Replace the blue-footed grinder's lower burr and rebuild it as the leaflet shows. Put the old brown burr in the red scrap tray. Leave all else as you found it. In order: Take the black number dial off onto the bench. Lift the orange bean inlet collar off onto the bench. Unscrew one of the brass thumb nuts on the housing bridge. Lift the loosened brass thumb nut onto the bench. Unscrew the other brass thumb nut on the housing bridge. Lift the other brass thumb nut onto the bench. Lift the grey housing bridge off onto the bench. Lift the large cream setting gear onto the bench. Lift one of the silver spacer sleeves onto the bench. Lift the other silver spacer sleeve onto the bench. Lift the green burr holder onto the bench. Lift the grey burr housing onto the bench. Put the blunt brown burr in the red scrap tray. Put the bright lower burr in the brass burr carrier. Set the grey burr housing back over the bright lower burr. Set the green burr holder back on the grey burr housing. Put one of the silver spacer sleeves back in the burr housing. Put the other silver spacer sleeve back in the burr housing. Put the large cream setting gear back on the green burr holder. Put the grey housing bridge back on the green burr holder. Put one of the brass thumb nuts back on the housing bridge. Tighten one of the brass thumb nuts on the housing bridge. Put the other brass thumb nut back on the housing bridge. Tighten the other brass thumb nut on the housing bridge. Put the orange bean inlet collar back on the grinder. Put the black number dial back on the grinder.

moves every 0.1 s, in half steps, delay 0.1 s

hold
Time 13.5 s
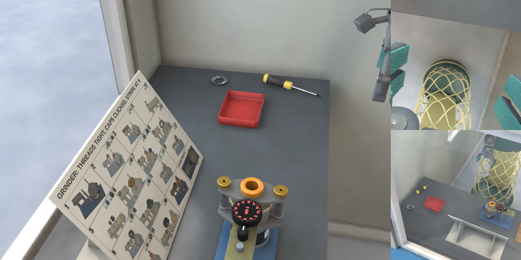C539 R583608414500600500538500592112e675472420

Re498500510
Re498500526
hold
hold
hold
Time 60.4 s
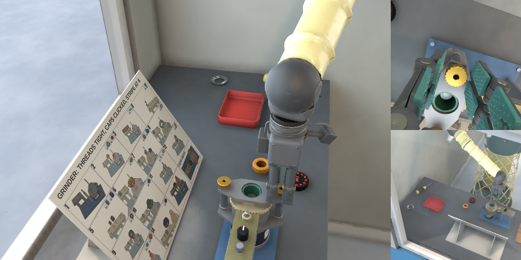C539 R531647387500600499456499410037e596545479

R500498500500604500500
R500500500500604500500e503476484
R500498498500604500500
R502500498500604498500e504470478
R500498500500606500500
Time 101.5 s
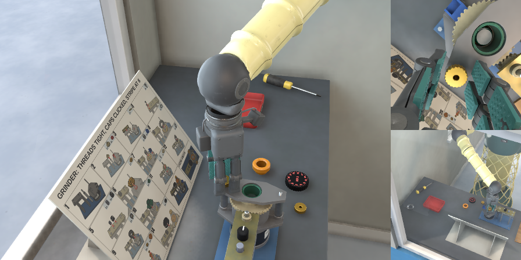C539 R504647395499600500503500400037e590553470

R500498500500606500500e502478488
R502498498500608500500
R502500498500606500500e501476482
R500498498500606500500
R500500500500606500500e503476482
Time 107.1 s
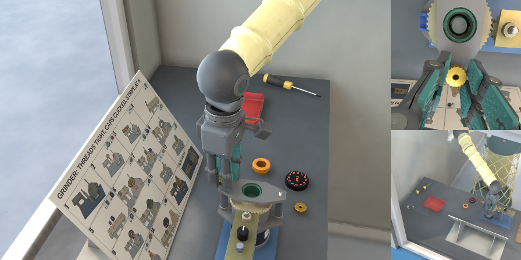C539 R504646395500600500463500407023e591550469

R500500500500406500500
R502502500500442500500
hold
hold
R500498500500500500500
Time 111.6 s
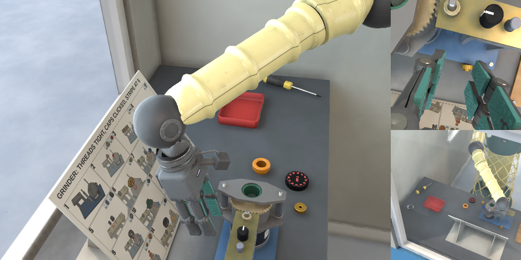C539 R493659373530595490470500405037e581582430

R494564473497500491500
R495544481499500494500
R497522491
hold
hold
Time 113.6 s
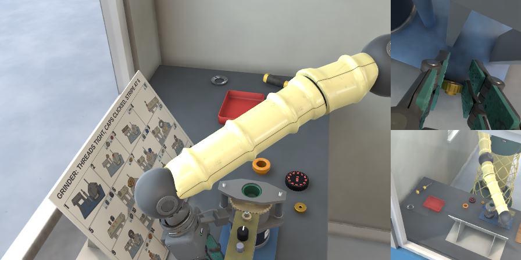C539 R496683366536593494483500401026e583599415

R500498500
R496490499
R492478501
R486460502
R479442503
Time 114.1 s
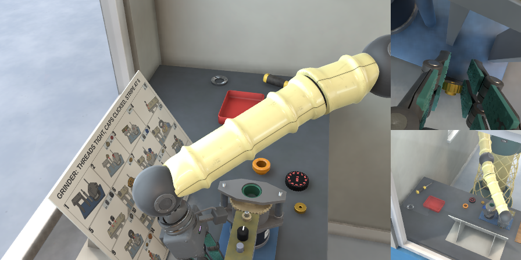C539 R495680366537593494483500401025e583598412

R481424505
R485414508
R489404518
R496404526e491438545
R501414531499510496500e491446555
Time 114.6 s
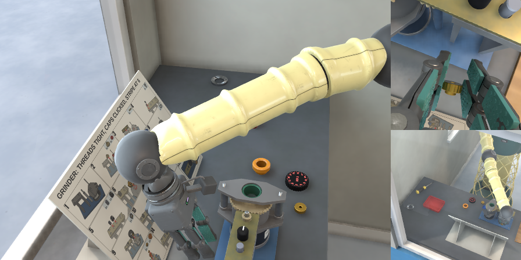C539 R491658369536593494484500401025e582585415

R505430531499522492500e497460556
R507440534497530491500
R508448538496534489500
R511452546496536489500
R510456548494536489500
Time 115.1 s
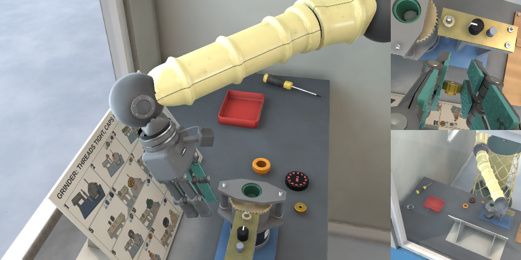C539 R492640378540590483461500408025e581574434

R512460553493536491500
R513468557493536491500
R512474561493538491500
R512482563491538490500
R514492565491538490500
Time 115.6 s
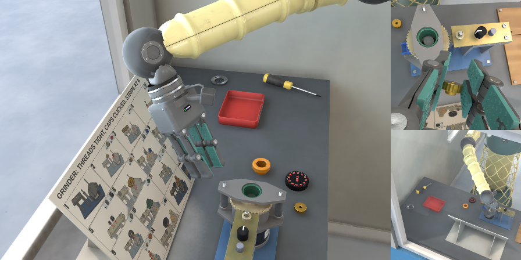C539 R495631393538586465432500426025e585568461

R514500565491536492500
R512508563489536492500e536510601
R512516561489536494500e536518599
R511528558491536494500
R509534554491538494500
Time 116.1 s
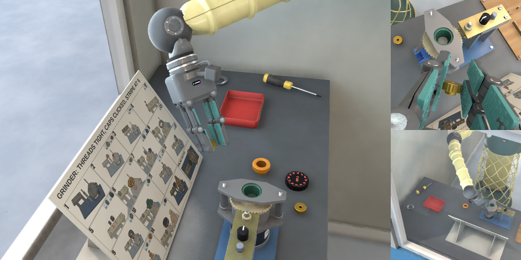C539 R499633410528580446412499453025e594569487

R508546548488538496500
R508550540488536498500
R507558534488536498500
R504560527488536498500
R501562518490536498500
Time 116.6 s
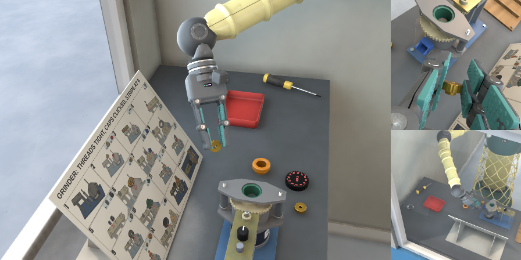C539 R501646421509573432401499486025e604576506

R502564514490538500500
R501564508490538500500e533542546
R499568506489536502500e528546537
R498570500491530503500
R498570498493522503500
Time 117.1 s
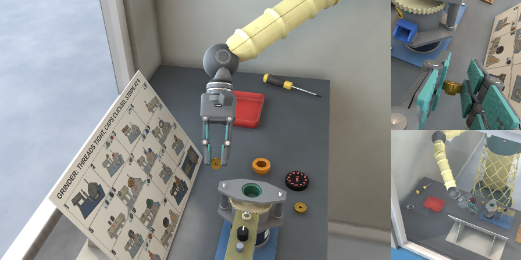C539 R500664424485566426402500519025e611587516

R499560494496512501500
R501548496
R500528498
hold
hold
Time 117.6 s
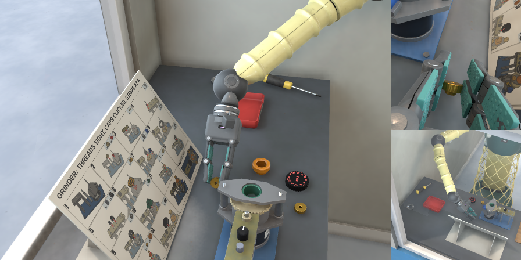C539 R500676424479564426404500527025e612593515

hold
hold
R500500498
hold
R501500496
hold
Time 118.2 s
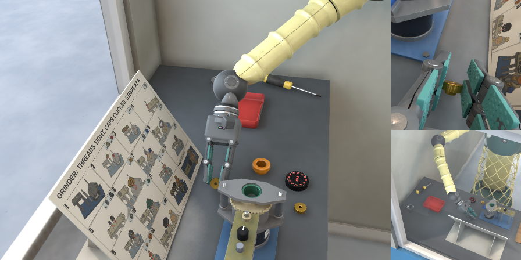C539 R500676424479564426404500527025e611593515

hold
hold
R500510500
R500520498
R500522498
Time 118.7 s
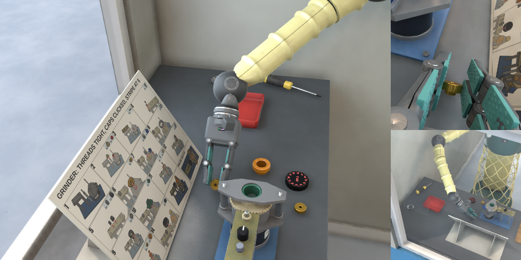C539 R500678423480564426404500526025e611593515

R500516500
R500510500
R500508498
hold
hold
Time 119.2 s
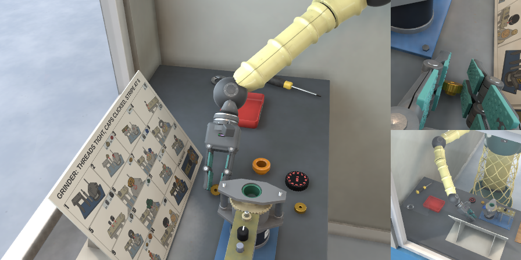C539 R500682423479564426404500527025e611596514

R502502500500500500514
hold
hold
hold
R500498498
hold
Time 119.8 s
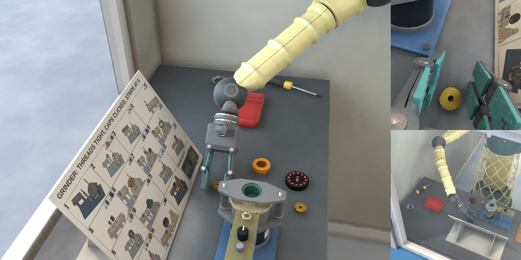C539 R500682424479564426404500527039e611596514

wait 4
R500498500
hold
hold
hold
R500480498
R500460498
R500446500
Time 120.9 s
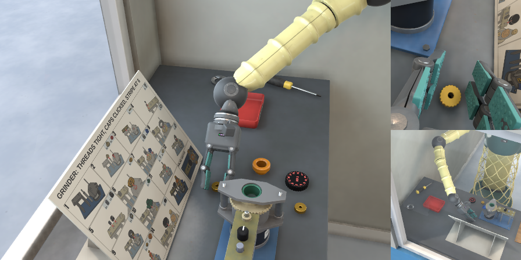C539 R500679423479564426404500527039e611593515

R502444498502498498528
R503448496509486497500
R505456495514474498500
R506462491517468497500e473470467
R506462489519466497500
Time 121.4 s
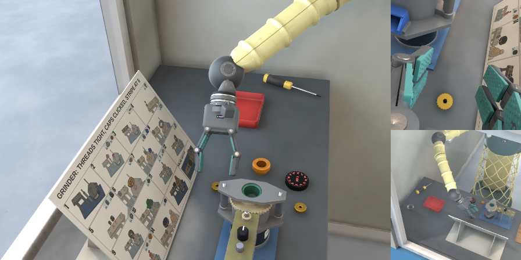C539 R501666423489569429401499514067e608583512

R508462489520466499500
R508462487520466501500
R510464486518466501500
R509464485518466501500
R509466483518468503500
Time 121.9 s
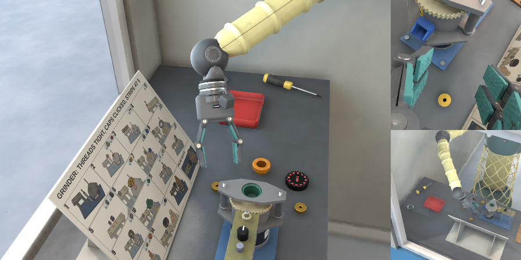C539 R503656420509580441401499483067e601573501

R511466480519468505500
R513468480519466505500
R512466478517466507500e484470463
R512472476517468507500
R514474476517468509500
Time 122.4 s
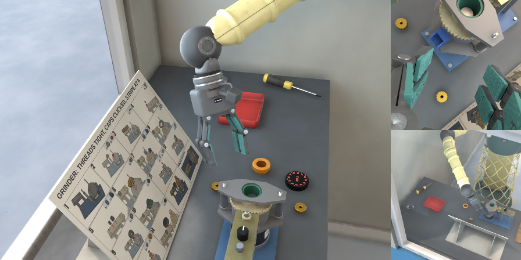C539 R506647414520589460411499454067e597564491

R514474474515468509500
R515476470514468510500
R517480468514466510500
R517484468514466512500
R518488466512468514500
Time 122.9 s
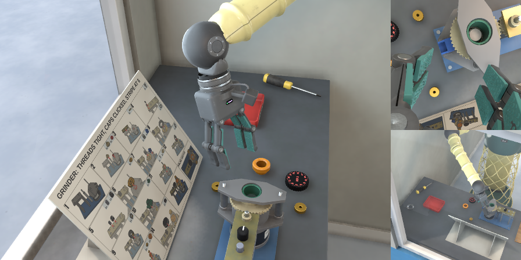C539 R510641407520596479429500430067e595554483

R518490464512468514500e497478479
R518494466512468514500
R518498466510468514500
R518500464508468515500
R518502464508468515500
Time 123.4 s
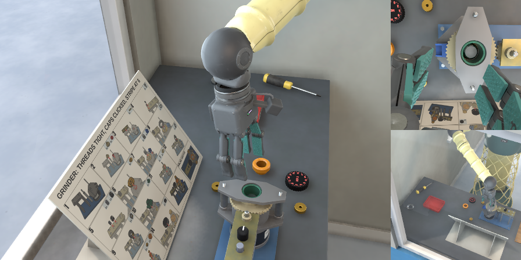C539 R515640398511599494453500412067e594548478

R518506466506470515500
R515512472504472515500
R509520483503482509500
R503524492501492504500e496512497
R500518498e497514504
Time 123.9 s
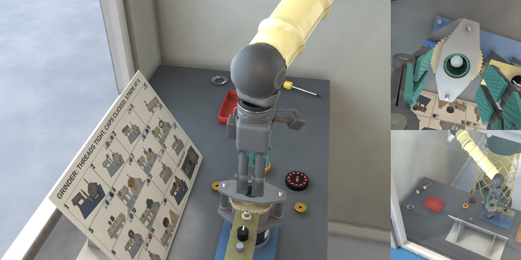C539 R518643391500600500475500403067e594546475

hold
hold
hold
R500512498
R498524500500502500500
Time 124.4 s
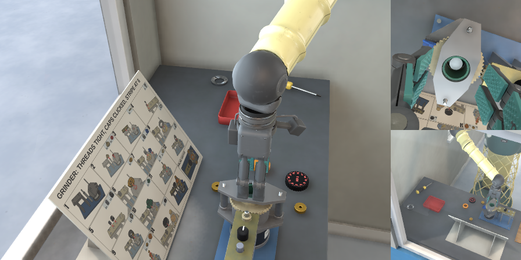C539 R518645391499600500475500403067e594547475

R498528500
R500522500
R502514500
R500506500
hold
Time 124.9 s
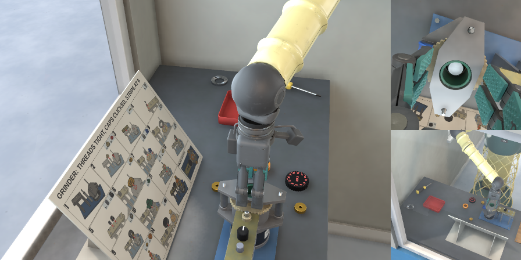C539 R518651391500600500475500403067e593549474

hold
R500498498500500500460
R500498498500500500460
R500500500500500500460
R502500500500500500490
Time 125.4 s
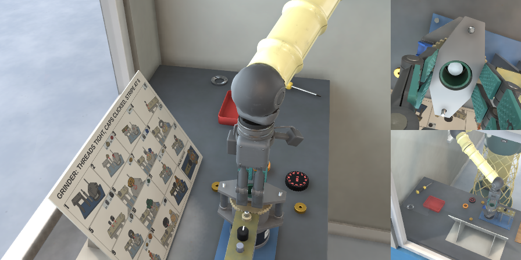C539 R518651391500600500475500403056e593549474

R502498500500500500490
R500488500500500500490
R500476500
R500466500e505488505
R499462504e507488507
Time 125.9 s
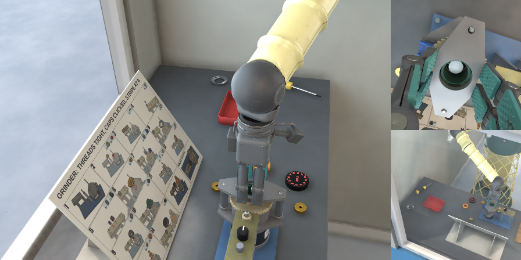C539 R518647391499600500475500403056e593547475

R492470521500504498500e508490513
R485480542500508500500e510494524
R477488569500510500500e514500537
R469492590500512500500e519504546
R465496600500514500500e519508548
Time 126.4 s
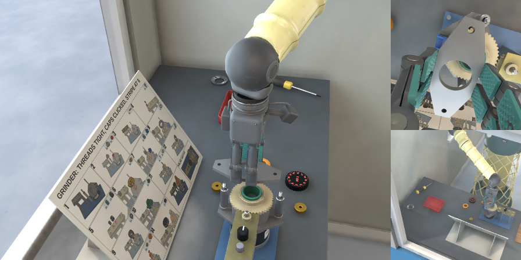C539 R514641402500600500469500405056e597546483

R465502604500516500500e519508546
R465506604502516500500e518512541
R465508604502514500500e516516539
R465512604502514500500e514520537
R465516602500516500500
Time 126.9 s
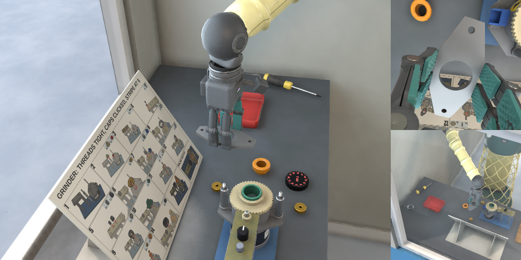C539 R504643431500600500456500410056e601551494

R465522602500516500500
R465524600502514502500
R465528600502514502500e506532523
R468532598500516500500
R468540596500516500500
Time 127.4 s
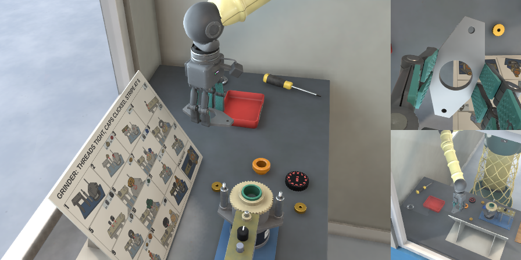C539 R496649456500600500445500417056e603556499

R466544594502516502500
R469554590502514502500e491548503
R472560585502514502500e490558500
R474572575502516500500e489566492
R477580565502516500500e483566483
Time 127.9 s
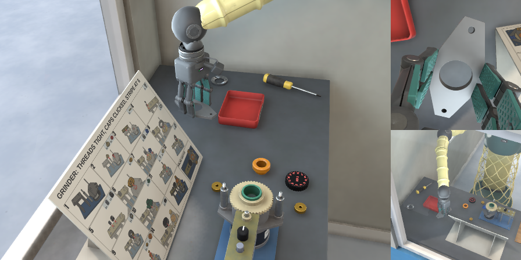C539 R487664484500600499432500426056e600573500

R483580544502512502500e483558481
R490572525502510502500e488552484
R496560512502508502500
R498544502
R499526496
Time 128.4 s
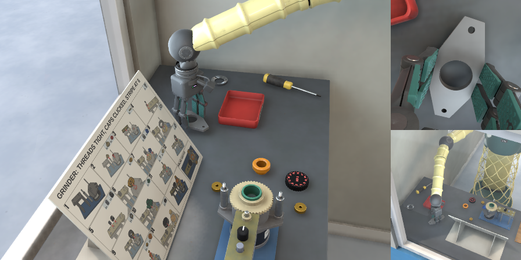C539 R484684493500600500425500434056e597586495

R501514496
hold
hold
R500506498500502500511
hold
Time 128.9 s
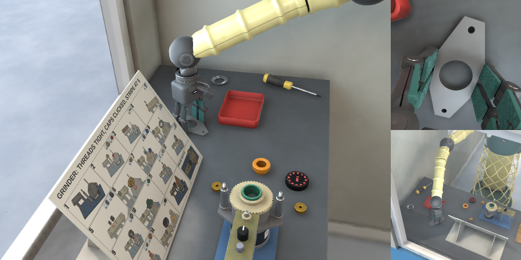C539 R484686493500600500425500434056e597587495

hold
hold
R502488498
R502470498
R503442494500504500495
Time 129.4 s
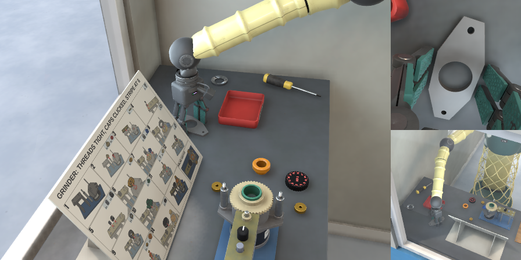C539 R484685493500600500425500434067e597585496

R505418483500514500500
R512408463500522500500e515436521
R519410444500524500500
R526420429500524500500
R528430415498526498500
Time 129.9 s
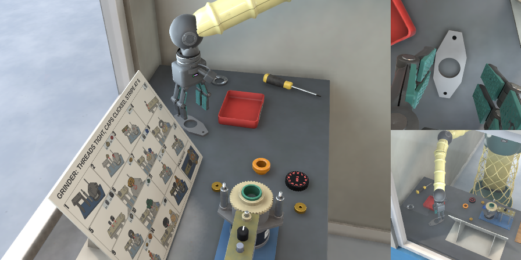C539 R487664484499600500415499447062e601567500

R531442410498526498500
R532450406500524498500e506450491
R534456402500524498500e504458488
R535462398498526498500
R535466396498526500500
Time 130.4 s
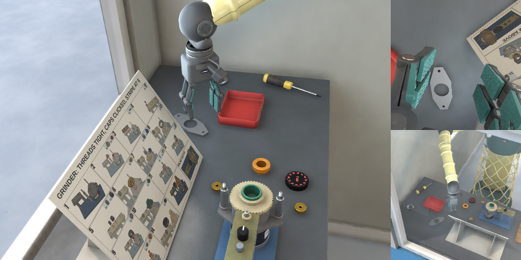C539 R495650459499600500405500469062e603553498

R536472394500524500500
R536478394500524498500e491468466
R536482394498526498500
R535488396498526500500
R535492396500524500500e487472453
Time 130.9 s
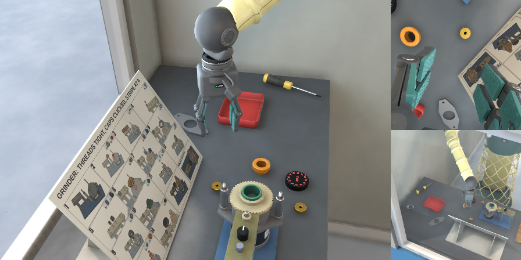C539 R504643431499600500400499492062e601542488

R538496393500524498500e484478449
R536500394500524498500e484480447
R535504398498524500500e485480445
R535510400498524500500e485484443
R530508416500520500500e486490449
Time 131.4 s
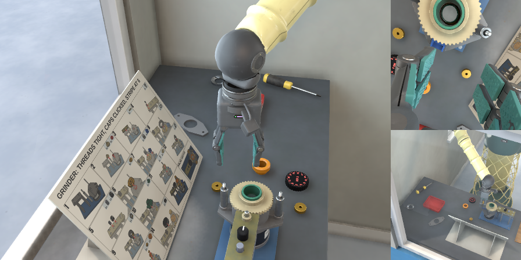C539 R514644403500600500401500515062e597537473

R521506436500514500500
R512504461498508500500
R507502485498504500500
hold
R500498500
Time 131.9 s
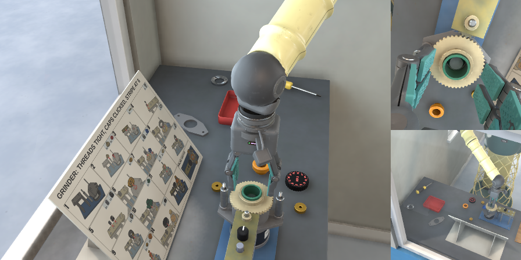C539 R518645391500600500403500525062e595536467

hold
R500508500
R500524500
R498534500
R498534500
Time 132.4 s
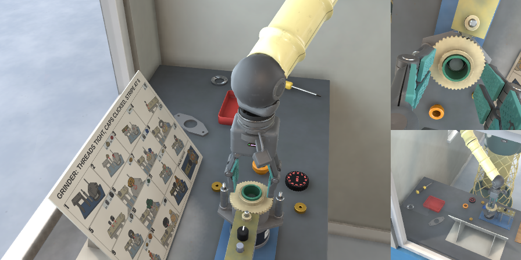C539 R518647390500600500403500525062e594537467

R500526500
R500514500
hold
R500500498
R500500498500500500460
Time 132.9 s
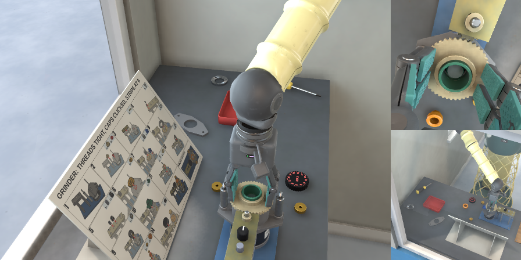C539 R517653391500600500403500525062e593540466

R500500500500500500460
R500498500500500500460
R500498500500500500460
R500498498500500500490
R500488498502500500490e502498502
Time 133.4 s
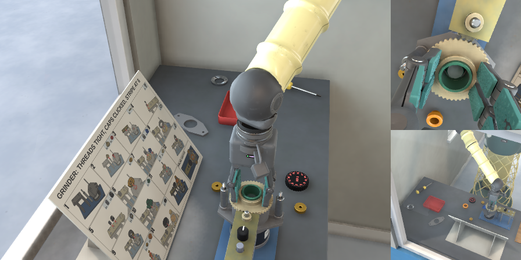C539 R517653391500600500403500525049e593540466

R502476500502500500490
R502458500
R502446500
R504452503
R506466511500502500500
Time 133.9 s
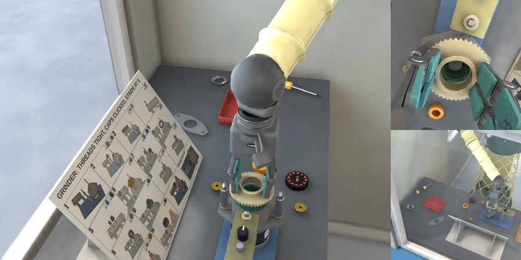C539 R518643391500600500403500525049e596534467

R517482531500504500500e517488535
R527494555498506500500
R540506576498508500500
R547516587500510498500
R549528587500510498500e537494573
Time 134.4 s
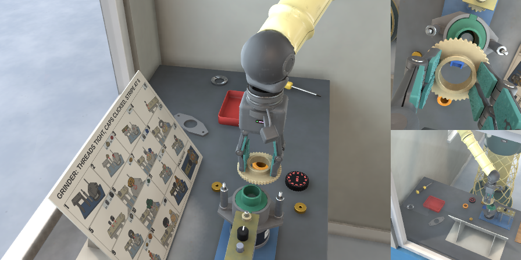C539 R525641404499600500405499530049e603529481

R548536589500510498500e535502573
R547544587500510500500e534506566
R545548584500512500500e532510562
R544552580502512498500e529514557
R542556578502510498500
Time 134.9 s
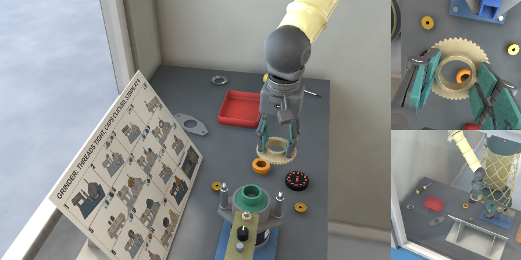C539 R537653428499600499408500540049e612531499

R540562576500510500500
R541566574500510500500
R539568569500510500500e520528542
R536570563500510500500e516534539
R528564551500508500500e510530528
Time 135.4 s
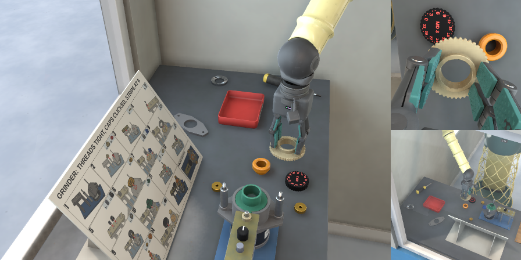C539 R548671447500600500412500548049e618538511

R519554535500506500500e501524516
R511542520502504500500e495520505
R505532507502502500500
R502522500
R500512498
